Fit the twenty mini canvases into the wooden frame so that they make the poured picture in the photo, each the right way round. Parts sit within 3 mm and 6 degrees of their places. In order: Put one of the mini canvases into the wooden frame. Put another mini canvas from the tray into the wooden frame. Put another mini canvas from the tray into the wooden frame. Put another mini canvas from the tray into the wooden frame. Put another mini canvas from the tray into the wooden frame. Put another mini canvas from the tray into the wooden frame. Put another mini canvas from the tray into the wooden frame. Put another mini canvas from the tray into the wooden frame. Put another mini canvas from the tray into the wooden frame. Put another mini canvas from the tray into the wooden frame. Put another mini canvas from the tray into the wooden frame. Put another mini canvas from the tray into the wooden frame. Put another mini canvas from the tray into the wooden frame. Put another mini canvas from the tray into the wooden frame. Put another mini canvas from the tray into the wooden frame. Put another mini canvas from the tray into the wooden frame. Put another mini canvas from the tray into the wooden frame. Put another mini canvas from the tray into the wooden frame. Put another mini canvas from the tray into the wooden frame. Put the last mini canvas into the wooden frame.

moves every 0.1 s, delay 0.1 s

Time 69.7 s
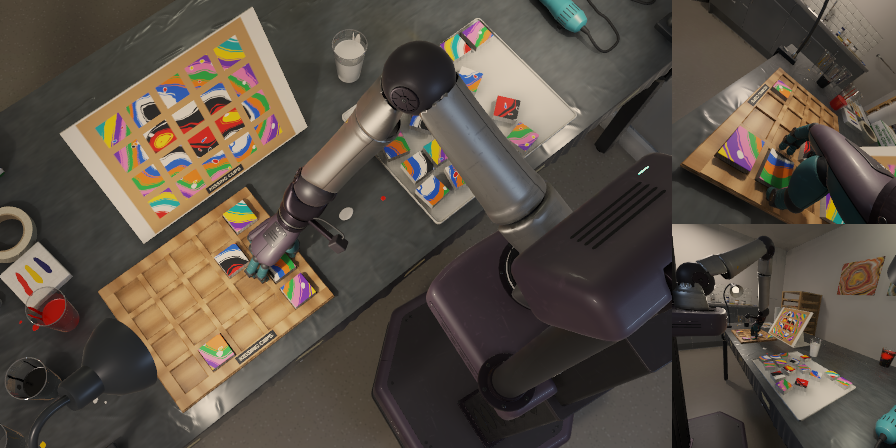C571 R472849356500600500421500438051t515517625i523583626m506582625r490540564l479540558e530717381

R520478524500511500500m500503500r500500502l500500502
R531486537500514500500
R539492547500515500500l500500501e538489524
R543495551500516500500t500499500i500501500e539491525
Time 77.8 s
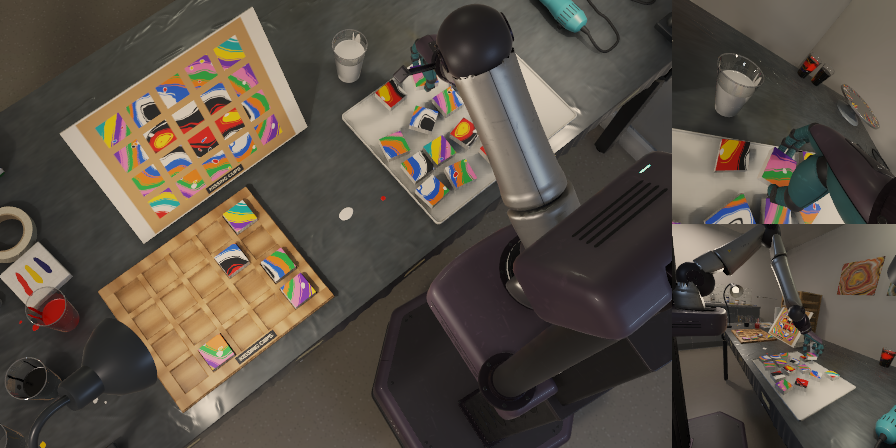C571 R538842451500600499482501598045t515516624i524576625m507577625r490542556l478542551e540712387

R451500448500517500500
R451500448501517500500
R450499448501517500500
R450499448500517500500
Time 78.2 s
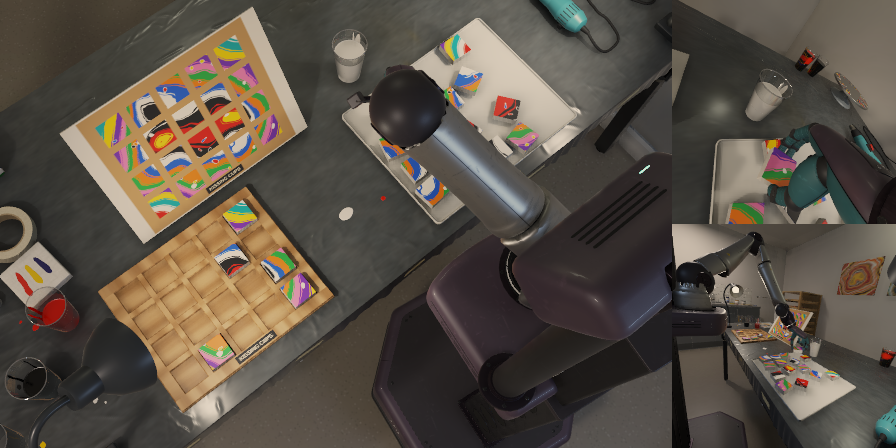C571 R524842436500600500500500600045t515516624i524576625m507577625r490542556l478542551e519716361

R450499448500517500500
R450499448500517500500e477525416
R451500447500517500500
R450499448500517500500
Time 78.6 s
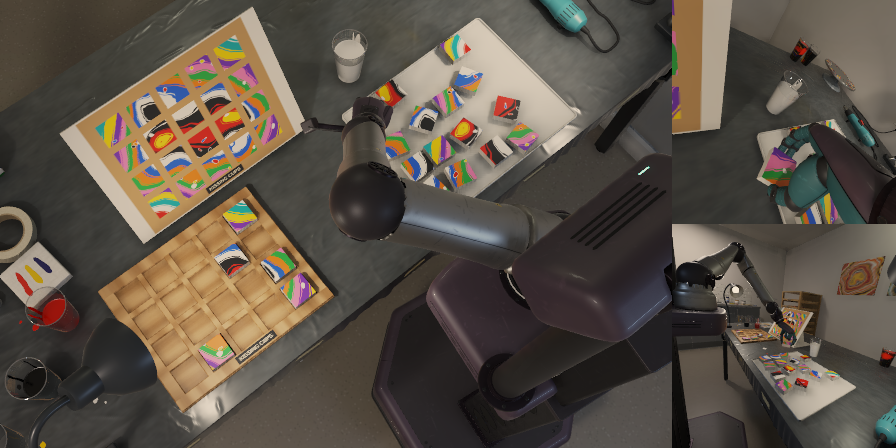C571 R508842418500600500519500598045t515516624i524576625m507577625r490542556l478542551e510724332

R451499448500517500500
R451499448500516500500
R451500448500516500500
R452500448499516500500
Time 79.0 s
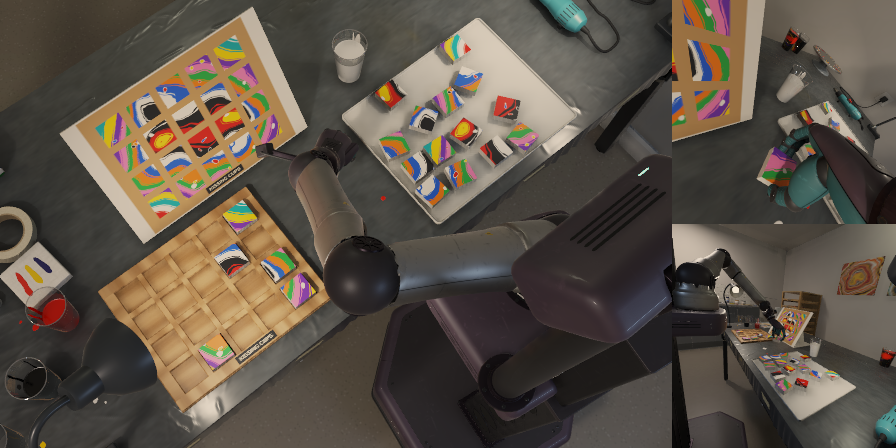C571 R489842399500600500540500592045t515516624i524576625m507577625r490542556l478542551e510732312

R452501449499517500500
R453501450499517500500
R455502452500517500500
R460503456500517500500
